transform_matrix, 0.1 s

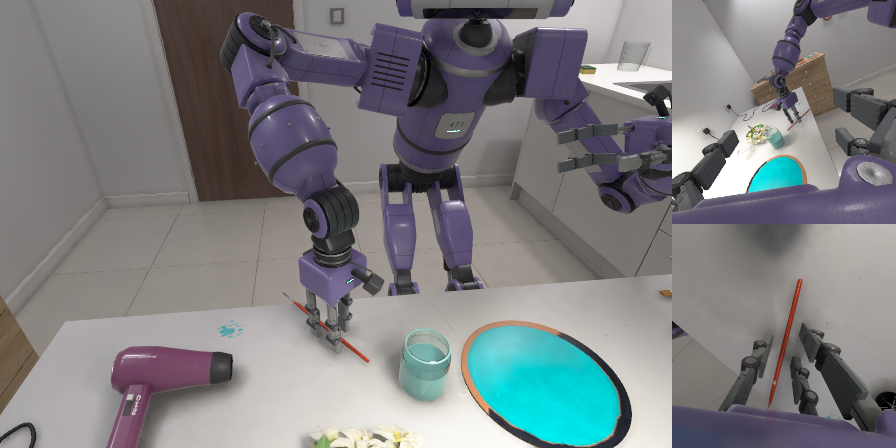R 532 -364 21, 0 0 -100, 62 -79 0, 34. L 475 73 309, 7 -99 -14, -97 -4 -23, 128. Camera 1045 -401 558, -85 7 -52, 9 100 -2
right matrix: 0.786 0.618 -0.001 0.532 0.618 -0.786 0.002 -0.364 0.000 -0.002 -1.000 0.021; gripper: 0.034
left matrix: -0.221 -0.972 0.074 0.475 -0.158 -0.039 -0.987 0.073 0.962 -0.230 -0.145 0.309; gripper: 0.128

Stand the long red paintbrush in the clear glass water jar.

right matrix: 0.786 0.618 -0.001 0.532 0.618 -0.786 0.002 -0.364 0.001 -0.003 -1.000 0.019; gripper: 0.024
left matrix: -0.220 -0.973 0.073 0.476 -0.157 -0.039 -0.987 0.073 0.963 -0.229 -0.144 0.309
